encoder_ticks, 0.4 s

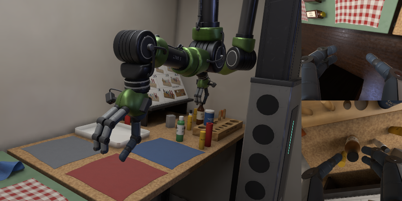R joints 32 -4 92 -37 -71 -111, 373 -480 937, 0 0 -100, 9 100 0, 40, tips 0 -29 145, 12 28 147, -12 28 147. L joints 88 -16 115 0 -107 0, 94 552 1003, 2 52 -86, -3 -86 -52, 60, tips 0 39 145, 12 -38 146, -12 -38 146. Torso joints 845. Base. Camera -294 959 1226, 58 -80 -19, -80 -60 6
2416,2005,3094,1629,1235,790,40,0,-29,145,12,28,147,-12,28,147,3048,1866,3352,2049,825,2049,60,0,39,145,12,-38,146,-12,-38,146,845,0,0,2048

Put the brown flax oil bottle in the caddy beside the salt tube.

2416,2006,3075,1624,1251,804,40,0,-29,145,12,28,147,-12,28,147,3048,1866,3352,2049,825,2049,61,0,40,145,12,-38,146,-12,-38,146,845,0,0,2048
